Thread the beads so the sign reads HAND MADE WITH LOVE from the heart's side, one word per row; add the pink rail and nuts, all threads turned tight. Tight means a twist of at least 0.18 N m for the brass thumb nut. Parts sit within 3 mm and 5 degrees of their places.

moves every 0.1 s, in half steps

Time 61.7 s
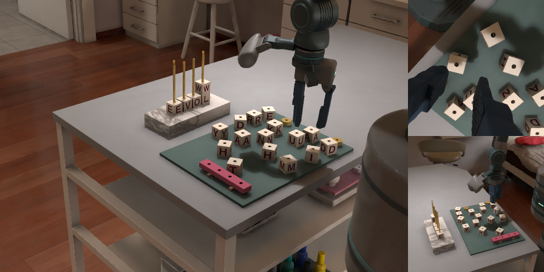C528 R560650540499600500405499532036e570495516

R522558472
R510542486
R500524496500500498500
hold
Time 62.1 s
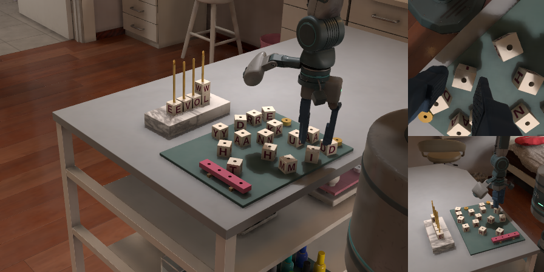C528 R562658537500600500405500530036e568501522

hold
R498502500
R498506500
R496524498
R496542496500498500500
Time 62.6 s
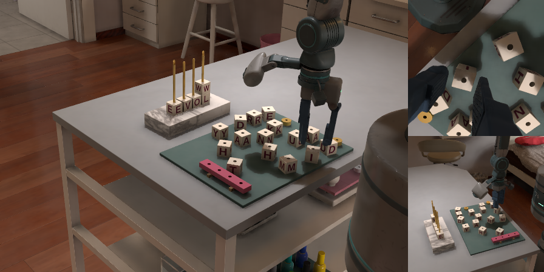C528 R562659537500600500405500530036e568502523

R496550496
R498544498
R502528498
R504512496
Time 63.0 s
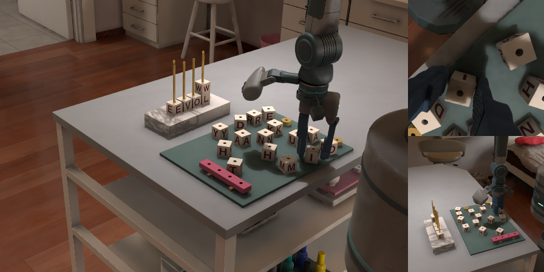C528 R562667537499600499404499529036e565509528

hold
hold
hold
R500504500500500498489
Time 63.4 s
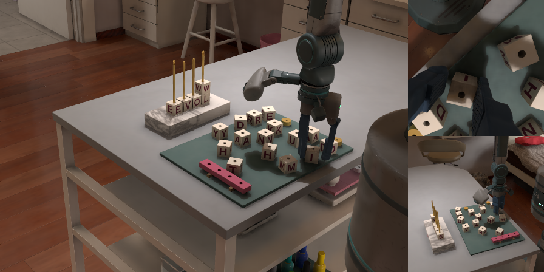C528 R563667536499600500404499529036e566509528

hold
hold
hold
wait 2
R498476500
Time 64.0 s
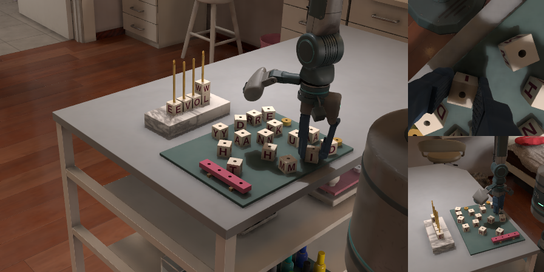C528 R563667536499600499404499529029e566509528

R496446504
R488422510502502498500
R478418516500504498500
R460416532500508498500
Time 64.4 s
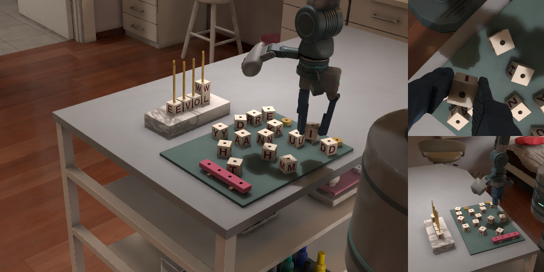C528 R561650539500600500405500531029e570497518

R444422545498512498500
R429432557498514500500
R421442563500514500500
R417452569500516500500
